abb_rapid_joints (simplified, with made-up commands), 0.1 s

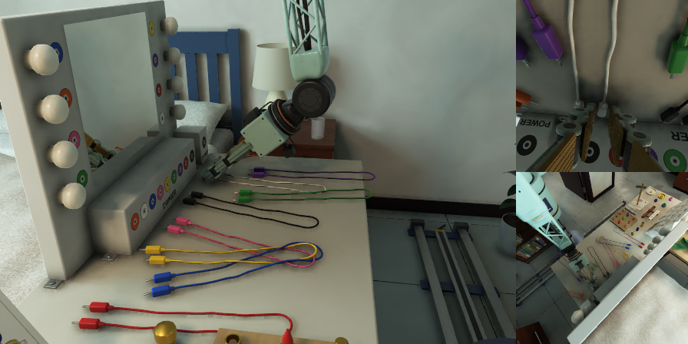R joints 7 72 117 2 -59 0, 886 -114 29, 76 -12 -64, 15 99 0, 21. Torso joints 327. Camera 585 869 479, 17 -90 -41, -98 -17 -2
MoveAbsJ [7.0,71.5,117.1,1.8,-58.8,0.2], v10, fine, tool0;
g_MoveTo 21.0;
Set_torso [326.6];

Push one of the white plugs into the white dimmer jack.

MoveAbsJ [7.0,71.6,117.2,1.8,-58.9,0.2], v20, fine, tool0;
g_MoveTo 0.0;
